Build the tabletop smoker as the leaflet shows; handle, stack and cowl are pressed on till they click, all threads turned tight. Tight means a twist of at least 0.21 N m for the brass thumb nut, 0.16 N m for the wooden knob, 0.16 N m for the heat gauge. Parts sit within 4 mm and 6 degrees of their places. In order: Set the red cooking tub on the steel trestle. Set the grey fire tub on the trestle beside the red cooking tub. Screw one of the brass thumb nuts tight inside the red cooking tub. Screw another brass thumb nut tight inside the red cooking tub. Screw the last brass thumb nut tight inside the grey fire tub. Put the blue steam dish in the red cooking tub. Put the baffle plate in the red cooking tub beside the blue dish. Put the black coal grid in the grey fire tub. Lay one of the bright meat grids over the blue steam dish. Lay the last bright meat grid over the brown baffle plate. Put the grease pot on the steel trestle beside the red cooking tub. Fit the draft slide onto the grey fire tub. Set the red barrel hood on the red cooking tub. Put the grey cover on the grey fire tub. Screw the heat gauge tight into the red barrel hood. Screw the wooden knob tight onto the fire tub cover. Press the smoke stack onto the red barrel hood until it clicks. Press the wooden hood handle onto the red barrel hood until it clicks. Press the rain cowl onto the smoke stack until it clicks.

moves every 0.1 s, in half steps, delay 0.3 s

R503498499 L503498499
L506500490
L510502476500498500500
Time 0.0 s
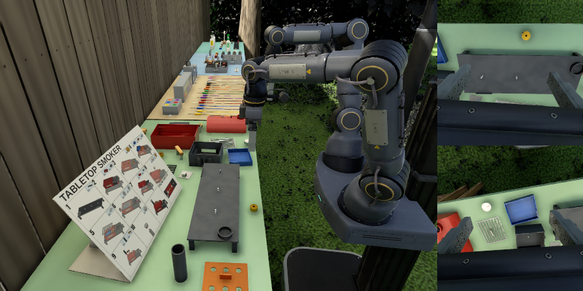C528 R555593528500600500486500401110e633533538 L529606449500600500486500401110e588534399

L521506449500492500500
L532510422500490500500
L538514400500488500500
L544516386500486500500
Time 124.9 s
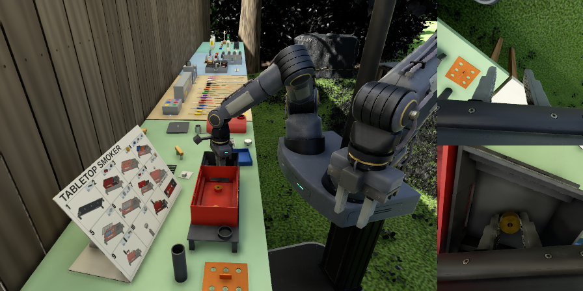C528 R503652475500600500466500594027e555543446 L567597352500600500555500416039e627511395

R502504501500500500500
hold
hold
hold
R502498501500474500500
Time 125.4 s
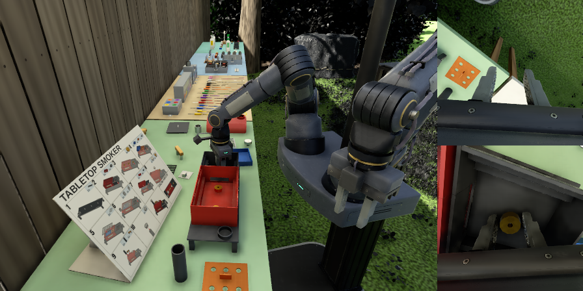C528 R503653475500600500466500594039e555544446 L567597352500600500555500416039e627511395

R502496501500426500500e493480519
R502496501500392500500
R501498503500382500500
R501498503498380499500
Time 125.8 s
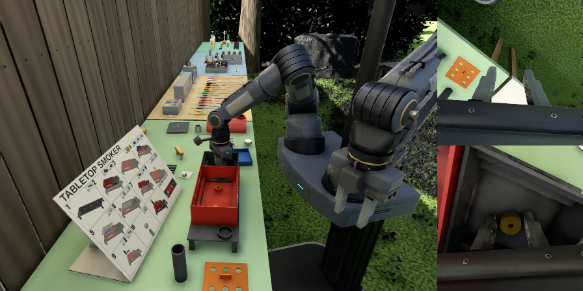C528 R503653475500600500452500588039e555543446 L567597352500600500555500416039e627511395

R501498503498382499500e481468544
R501498503500378500500
R503500502500378500500
R502500501500382500500
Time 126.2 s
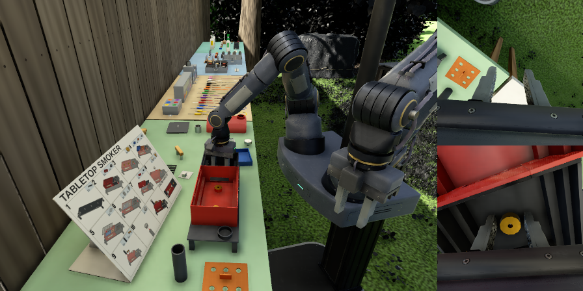C528 R503652475500600500402500520039e551536455 L567597352500600500555500416039e627511395

R501498503500382500500
R501498503500382500500
R502500501498384499500
R502500501498382499500e478488545
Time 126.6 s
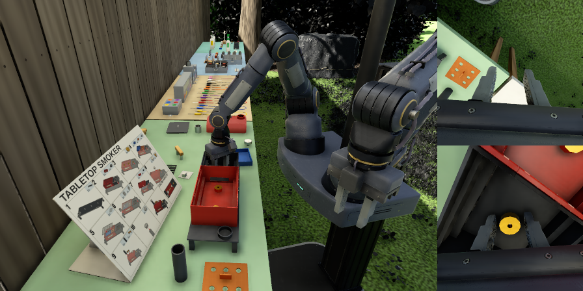C528 R503652475500600501432500426039e546528468 L567597353500600500555500416039e627511395

R501498503500382500500
R503498502500382500500
R502500501500380500500
R501500503500382500500
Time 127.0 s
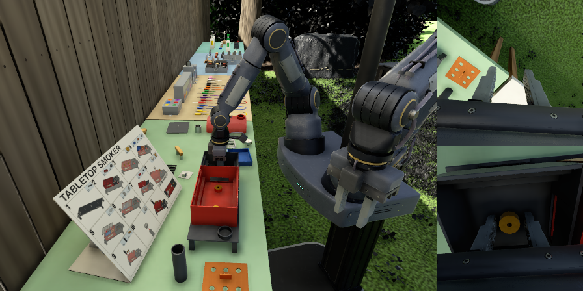C528 R503653475500600500504500400039e542526477 L567597353500600500555500416039e627511395

R501498503500382500500
R502498501500384500500
R502498501500384500500
R502500501500382500500
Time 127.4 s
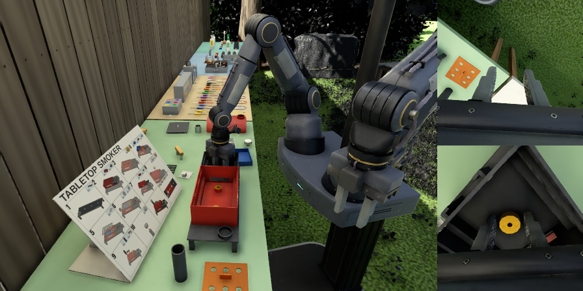C528 R503653475500600500581500441039e537525487 L567597353500600500555500416039e627511395

R501500503500384500500e485506538
R501500503500382500500
R502498501500380500500
R502498501500380500500
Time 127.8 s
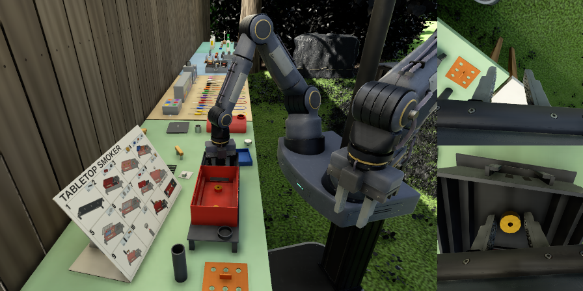C528 R503652474500600500597500526039e533525497 L567597353500600500555500416039e627511395

R502500501498382499500
R503500502498382499500e483512536
R502498501500380500500
R502498501500382500500
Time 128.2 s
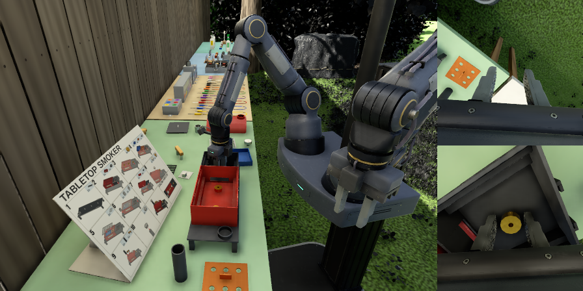C528 R503652475500600501540500592039e530527505 L567597353500600500555500416039e627511395

R502500501500380500500
R502500501500406500500
R502500501500454500500
hold
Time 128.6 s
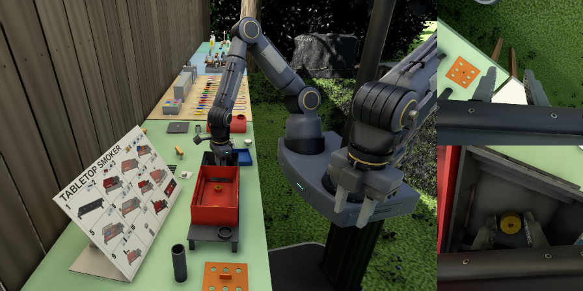C528 R503652475500600501454500589039e526530513 L567597353500600500555500416039e627511395

hold
hold
hold
R501498503
hold
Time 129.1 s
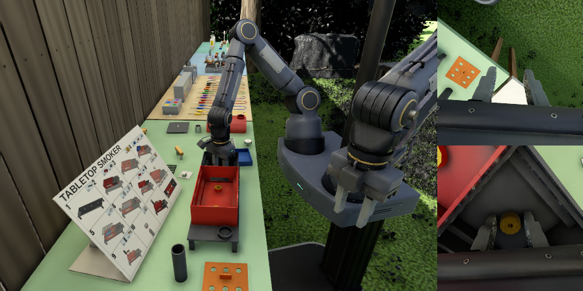C528 R503653475500600501428500570039e525532517 L567597353500600500555500416039e627511395

R502500504
hold
hold
hold
R502498501500500500482
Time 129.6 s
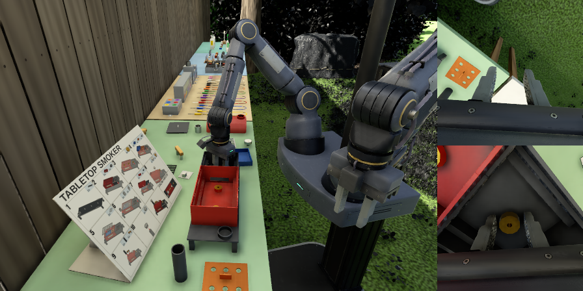C528 R503653475500600501429500570039e525532517 L567597353500600500555500416039e627511395

hold
hold
hold
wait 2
R499500502499526502492
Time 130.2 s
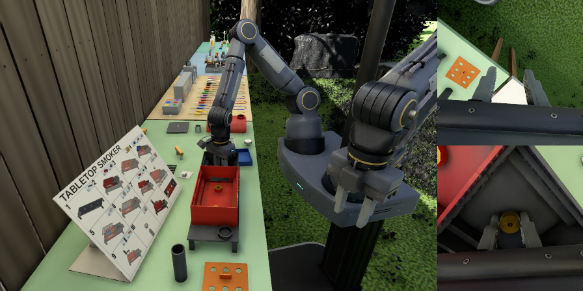C528 R503653475500600501429500570026e525532517 L567597353500600500555500416039e627511395

R499500502499574502500
R499500502500610500500e514484464
R499500502500620500500
R499500502500622500500
R499500502500620500500
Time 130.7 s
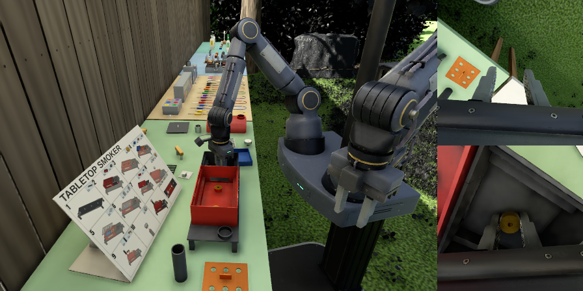C528 R503653475500600500457500590026e526531516 L567597353500600500555500416039e627511395

R501500503502620501500
R500500504502624501500
R500500504502622501500e520488451
R500500504502622501500
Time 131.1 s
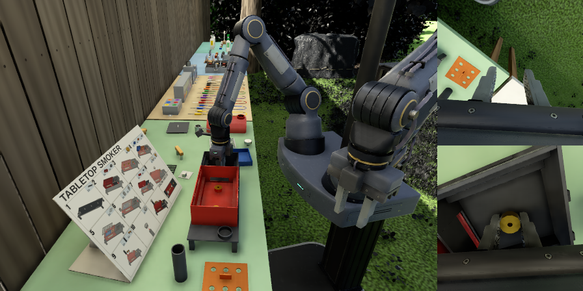C528 R503653475501600500553500585026e530527506 L567597353500600500555500416039e627511395

R501500503502620501500
R501500503500620500500
R502500501500620500504
R502500501500618500500
